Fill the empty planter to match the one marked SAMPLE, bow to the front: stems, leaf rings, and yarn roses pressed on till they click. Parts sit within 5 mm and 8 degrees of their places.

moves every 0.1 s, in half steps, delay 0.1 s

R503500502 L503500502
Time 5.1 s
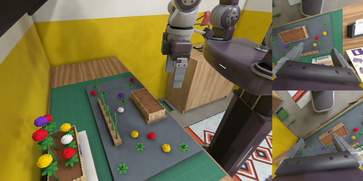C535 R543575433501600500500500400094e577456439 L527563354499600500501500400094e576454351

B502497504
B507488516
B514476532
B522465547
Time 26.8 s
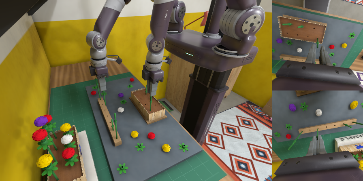C535 R460597395499600499542500409005e499487429 L513598382500600500542500409018e536473383

R589468561 L436476441
R594484564 L426480430
R598496566 L424484427
R598506566 L425486428
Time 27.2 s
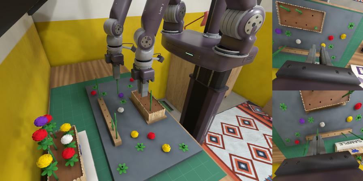C535 R478591408499600499542500409005e509474435 L500593369500600501542501409018e533476375

R596518565e525478509 L424488429e489518481
R579530551 L424490429
R550538533 L424494429
R523532515 L435502439
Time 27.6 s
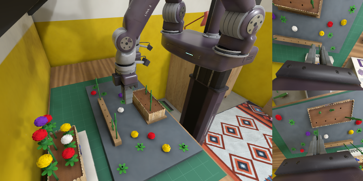C535 R496596419499600500542500409005e513473435 L484590355500600501542501409018e528484367

R508516505 L455512456
L476512478
L493506493
hold
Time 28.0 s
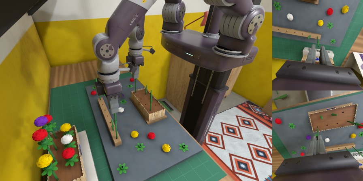C535 R497599420500600500542500409005e512474435 L475592346500600501542501409018e525490364

hold
hold
R506508502 L504512501499500502500
R509516504 L506524502499500504500
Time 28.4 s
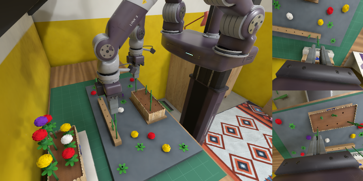C535 R497599420499600500542500409005e512475434 L475593346500600500542500409018e525490364

R509518504 L506538502
R506518502 L504544501
R502522501 L503542502
R501526503 L502532501
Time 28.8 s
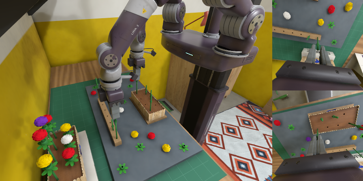C535 R499603421500600500542500409005e510479432 L476601346498600500542501409018e523495363

R501526503 L499516502
R502524501 L502504501
R502518501500498500500
R502512501
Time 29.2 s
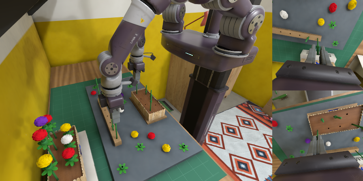C535 R498609421500600500542500409005e508483430 L476605346498600500542501409018e523497363

R500506500
hold
R501504503
hold
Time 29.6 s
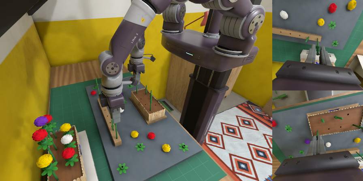C535 R498610421500600501542501409005e508483430 L476605346498600500542501409018e523497363

R500500500
hold
hold
hold
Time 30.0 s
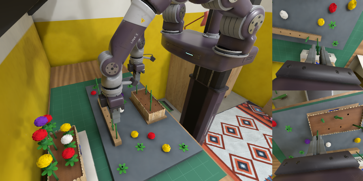C535 R498610421500600501542501409005e508483430 L476605346498600500542501409018e523497363

R502498501500500500500
hold
hold
hold
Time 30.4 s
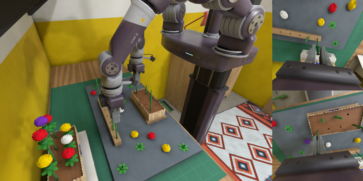C535 R498610421500600501542501409005e508483430 L476605346498600500542501409018e523497363

R502498501500500500513 L502498501500500500482
hold
hold
hold
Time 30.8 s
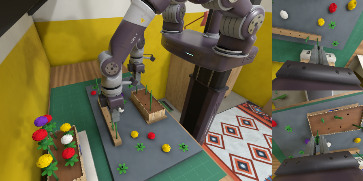C535 R498609421500600501542501409018e508483430 L476605346498600500542501409005e523497363

hold
R502490501 L502486501
R502474504499500502500 L502466501
R502456504 L506436509
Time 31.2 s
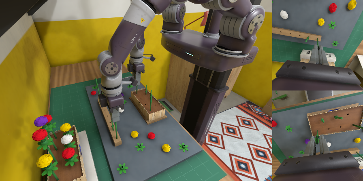C535 R498608420500600501542501409018e509481431 L476603346498600500542501409005e524495363

R502444504 L512410518
R488444500 L525406538
R463456498 L540420559499500497500
R435470494 L551440579501500496500
